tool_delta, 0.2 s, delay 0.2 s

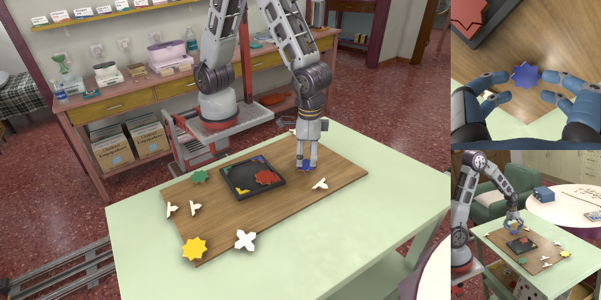R 189 511 649, 0 100 0, 26 0 97, 48, tips 18 -32 131, 18 32 130, -18 32 131, -18 -32 131. Base. Camera 557, -7 57 82, 99 12 0

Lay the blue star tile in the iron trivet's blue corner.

R499501503500500500501t500500500i500500500m500500500r500500500
